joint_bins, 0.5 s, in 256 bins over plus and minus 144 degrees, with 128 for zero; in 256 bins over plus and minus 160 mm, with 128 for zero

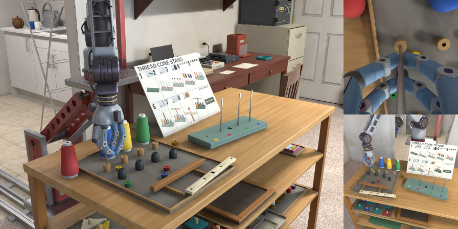R joints 39 51 92 0 37 -127, 684 -385 86, 0 0 -100, 3 100 0, 1, tips 18 -8 147, 18 9 147, -18 6 145, -18 -6 145. Torso joints 535. Base. Camera 1521 -1093 564, -61 73 -32, 77 64 0

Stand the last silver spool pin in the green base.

126 123 130 128 131 130 1 128 128 128 128 128 128 128 128 128 128 128 128 128 128 128 128
